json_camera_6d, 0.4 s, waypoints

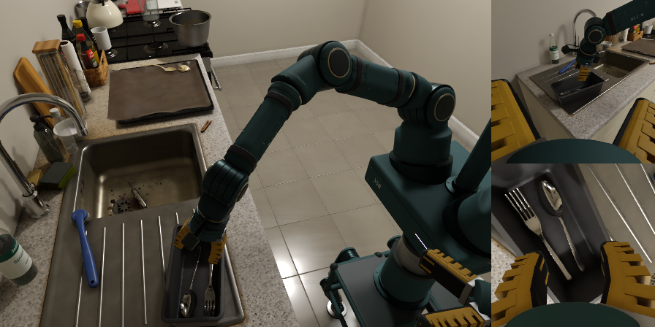R -104 186 747, -34 77 54, -91 -42 2, 52. L 242 173 478, -90 -23 37, 43 -45 78, 87. Camera 772, -2 -73 -68
{"right": {"position": [-0.104, 0.186, 0.747], "rotation": [-0.238, 0.489, -0.839, -0.910, -0.415, 0.016], "gripper": 0.052}, "left": {"position": [0.242, 0.173, 0.478], "rotation": [0.011, -0.866, -0.500, 0.434, -0.446, 0.783], "gripper": 0.087}}

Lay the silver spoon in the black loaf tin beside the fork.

{"right": {"position": [-0.070, 0.136, 0.719], "rotation": [-0.238, 0.496, -0.835, -0.911, -0.413, 0.014], "gripper": 0.060}, "left": {"position": [0.242, 0.173, 0.478], "rotation": [0.011, -0.866, -0.499, 0.433, -0.446, 0.783], "gripper": 0.087}}
